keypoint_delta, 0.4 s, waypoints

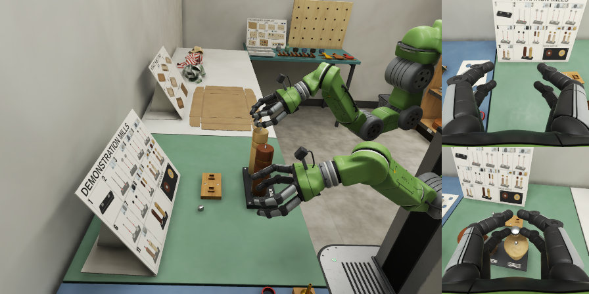R 137 423 878, -83 53 -16, -19 0 98, 5, tips 18 -11 145, 18 11 145, -18 15 147, -18 -16 146. L 115 465 548, -90 44 6, 7 0 100, 71, tips 18 44 147, 18 -43 147, -18 -43 147, -18 43 147. Base. Camera 1480, 2 52 85, 100 -5 0

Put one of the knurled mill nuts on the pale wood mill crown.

R516506504499500504501501495t500499500i500500500m500495499r500505499 L500500500500500504499500495t500500500i500500500m500500500r500500500
